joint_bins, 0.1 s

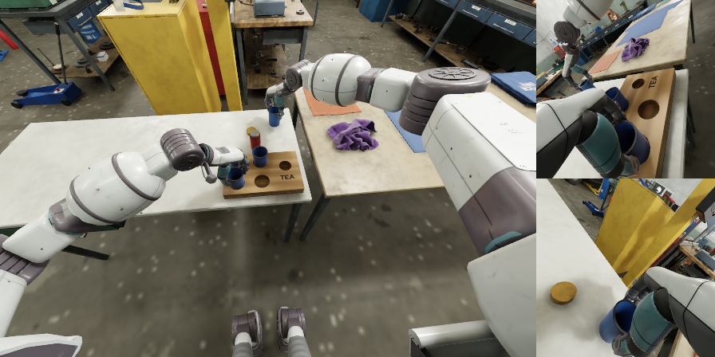R joints 101 27 -98 60 84 -38 7, 952 -113 874, 0 0 -100, 87 50 0, 59, tips 21 17 153, 30 97 154, 6 97 154. L joints 57 48 -53 125 48 -66 16, 572 82 883, 0 0 -100, -69 73 0, 55, tips 21 -18 153, 30 -95 155, 5 -92 154. Torso joints 491. Base. Camera 179 -6 1444, 55 -5 -84, -9 -100 0

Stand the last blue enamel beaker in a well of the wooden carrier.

128 128 128 128 128 128 128 127 128 128 128 128 128 128 128 127 128 128 128 128 128 128 128 128 86 128 128 128 128 128 128 128 128 128 128 128 128 128
